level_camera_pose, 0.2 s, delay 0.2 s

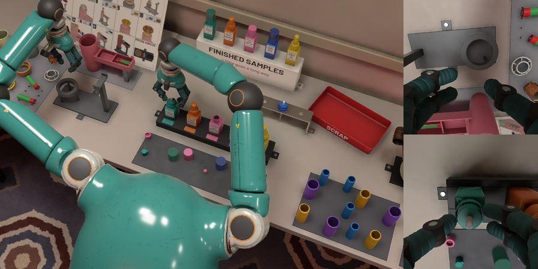R -73 1412 1062, -1 100 -1, 94 1 -33, 30, tips 0 -24 144, 12 21 145, -12 25 147. L -411 1337 1147, 0 100 0, -86 0 50, 28, tips 0 23 146, 12 -22 147, -12 -22 146. Base. Camera 1520, 1 84 55, 100 -2 0
R482853516499600499594501467030t500500500i500500500m500500500 L397834537500600500414500550028t500500500i500500500m500500500 B500500500

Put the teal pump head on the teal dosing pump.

R481844514499600499600501499023t500505499i500497500m500494498
